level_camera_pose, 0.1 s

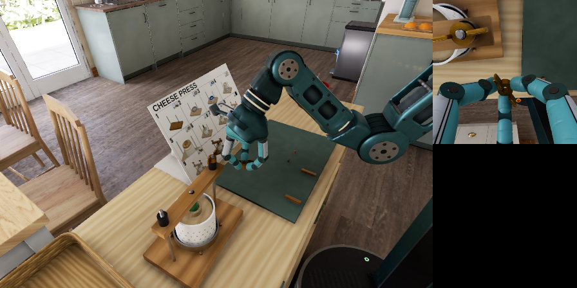R 57 416 457, -2 100 3, 92 0 39, 14, tips 0 -16 151, 14 8 152, -12 7 152. Base. Camera 626, -2 61 79, 100 3 0
R514604364498600503592500539014t500500500i500500500m500500500 B500500500

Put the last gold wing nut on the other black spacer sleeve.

R504600355497600503589501545000t501515492i480484485m517491490
